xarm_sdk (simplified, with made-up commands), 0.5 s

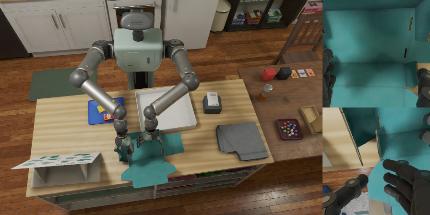R 692 -97 160, 37 3 -93, -6 100 1, 23, tips 0 -22 143, 23 19 146, 0 19 146, -23 19 146. L 618 54 120, 12 -4 -99, -1 100 -4, 126, tips 0 76 145, 23 -74 147, 0 -74 146, -23 -74 146. Base. Camera 1189 32 1584, -49 7 -87, 6 100 4
right.set_servo_cartesian([691.6, -96.7, 160.0, 179.5, 21.8, -177.0])
right.set_gripper_position(156)
right.move_thumb(0.0, -21.7, 143.3)
right.move_index(23.0, 19.0, 145.8)
right.move_middle(0.0, 19.1, 145.6)
right.move_ring(-23.0, 19.0, 145.8)
left.set_servo_cartesian([617.9, 53.6, 119.9, -177.6, 7.0, -179.3])
left.set_gripper_position(850)
left.move_thumb(0.0, 75.9, 145.1)
left.move_index(23.0, -74.5, 146.5)
left.move_middle(0.0, -74.3, 146.2)
left.move_ring(-23.0, -74.3, 146.4)
base.move(0.0, 0.0, 0.0)

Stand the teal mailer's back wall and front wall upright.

right.set_servo_cartesian([691.8, -96.6, 159.5, 179.5, 21.7, -176.9])
right.set_gripper_position(200)
right.move_thumb(0.0, -24.4, 144.7)
right.move_index(23.0, 22.3, 146.2)
right.move_middle(0.0, 22.5, 146.2)
right.move_ring(-23.0, 22.3, 146.2)
left.set_servo_cartesian([616.7, 42.5, 53.4, -179.9, 5.4, -174.0])
left.move_thumb(0.0, 75.8, 145.4)
left.move_index(23.0, -73.5, 147.0)
left.move_middle(0.0, -74.2, 146.5)
left.move_ring(-23.0, -74.0, 146.5)
base.move(-0.1, 0.0, 0.0)
